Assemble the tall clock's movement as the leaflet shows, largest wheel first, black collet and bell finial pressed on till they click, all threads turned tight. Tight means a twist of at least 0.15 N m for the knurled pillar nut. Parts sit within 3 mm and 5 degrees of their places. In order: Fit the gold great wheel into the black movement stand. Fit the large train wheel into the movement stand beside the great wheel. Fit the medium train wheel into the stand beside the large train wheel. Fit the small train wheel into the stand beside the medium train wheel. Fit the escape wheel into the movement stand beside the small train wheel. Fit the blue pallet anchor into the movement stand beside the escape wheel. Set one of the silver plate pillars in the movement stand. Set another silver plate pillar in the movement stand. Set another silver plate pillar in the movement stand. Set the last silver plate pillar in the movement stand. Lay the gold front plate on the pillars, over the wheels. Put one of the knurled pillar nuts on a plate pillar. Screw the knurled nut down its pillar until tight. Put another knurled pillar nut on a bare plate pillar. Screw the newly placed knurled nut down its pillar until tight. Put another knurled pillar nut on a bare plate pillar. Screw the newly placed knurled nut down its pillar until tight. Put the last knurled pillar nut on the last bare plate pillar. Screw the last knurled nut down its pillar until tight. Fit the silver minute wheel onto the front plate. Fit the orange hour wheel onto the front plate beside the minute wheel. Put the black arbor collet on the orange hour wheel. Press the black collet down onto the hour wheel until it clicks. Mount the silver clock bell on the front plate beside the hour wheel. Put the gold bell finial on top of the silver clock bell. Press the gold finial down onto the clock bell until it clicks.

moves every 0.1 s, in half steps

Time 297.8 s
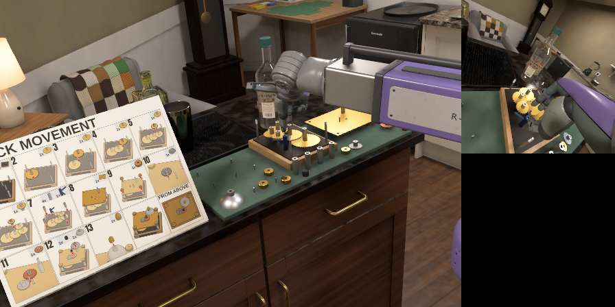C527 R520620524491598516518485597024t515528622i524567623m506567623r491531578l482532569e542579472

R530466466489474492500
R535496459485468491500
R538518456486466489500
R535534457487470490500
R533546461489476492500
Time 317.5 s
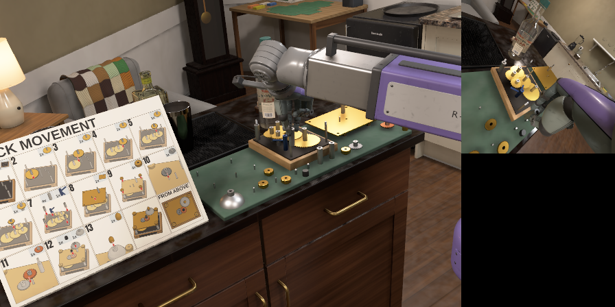C527 R522617508501600500542500591006t515537622i524556621m507560623r492530570l483531563e535570467

R501478520502462502500t501505499m499497499r500500497l501500500
R501486520500462502500t502506499i499497500m499496499l501500499
R501494520500464500500t502507498r500500496l501500498
R501498518500468500500t501506498i499496499
R502500514502476500500r500500496l501500499
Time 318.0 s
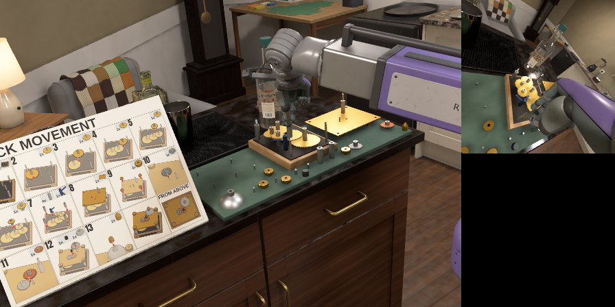C527 R521615513501600500514500599006t516537622i523556622m506559623r492529568l483531560e540568469

R502502511502484502500
R503502507500492502500
R503502505500496500500
R502500502500498500500
hold
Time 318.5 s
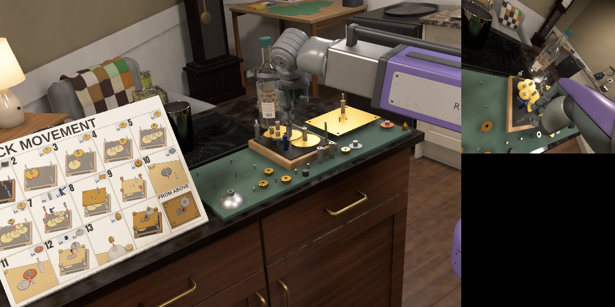C527 R521615515500600500506500600005t515537622i523556621m506559623r492529566l483531559e542569471

R502500500
hold
hold
R504502503500498498500
R505502505499498496500
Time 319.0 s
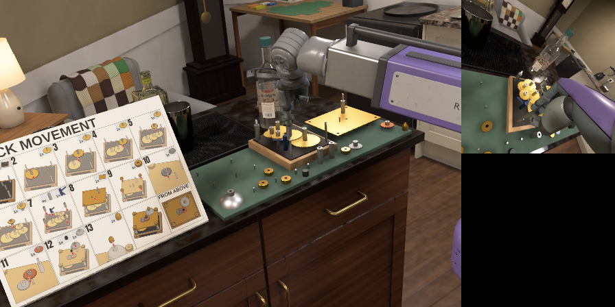C527 R522616515501600500505500600005t515537622i523556621m506558623r492529566l483531559e542569471

R505502505499500496500t499506498
R504502503
R504504501500500498500
R504502501500500498500
hold
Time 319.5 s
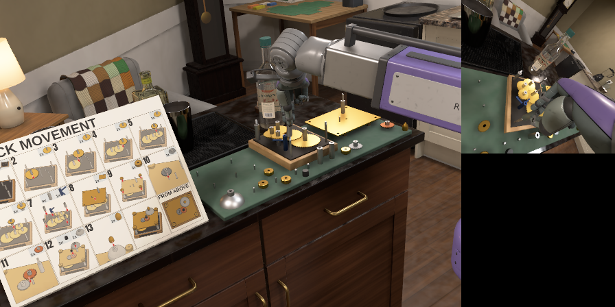C527 R522616516503600500505500600005t514537622i523555621m506559623r492529566l483531559e542569472

hold
hold
R500502498509500493500
R501504496516500486500
R501508496514500488500t502506498
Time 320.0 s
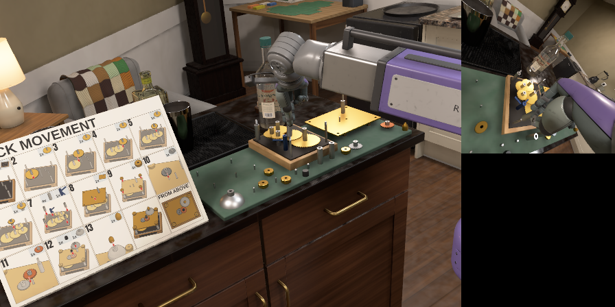C527 R522616516508600505505494600005t513537622i523555621m506559623r492529566l483531559e540571469

R502514498
R502514500
R502508500
hold
R502500498
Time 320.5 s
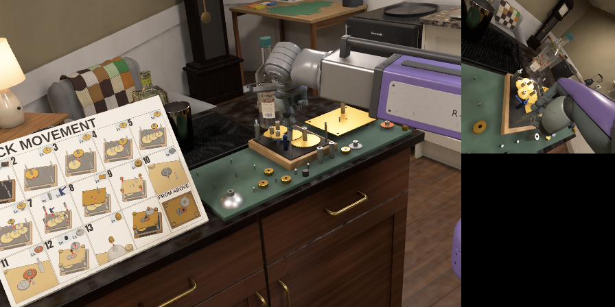C527 R522619516510599508505492600006t514537622i523555621m506559623r492529566l483531559e539574468

hold
hold
hold
R504490501
R504482501
